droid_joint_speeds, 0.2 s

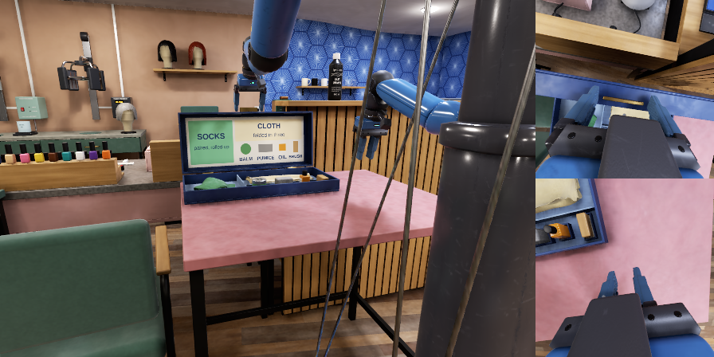R joints -8 -3 116 -2 -99 8, 455 -171 142, 24 0 -97, 0 -100 0, 30. L joints -7 51 57 -3 -82 7, 790 134 289, 44 0 -90, 0 -100 0, 88. Torso joints 767. Base. Camera -390 400 309, 93 -27 -25, -28 -96 0

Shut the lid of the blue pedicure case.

[0.00, 0.00, 0.00, 0.00, 0.00, 0.00, 0.68, 0.00, 0.00, 0.01, 0.00, -0.01, 0.00, 0.35, 0.000, 0.000, 0.000, 0.00]
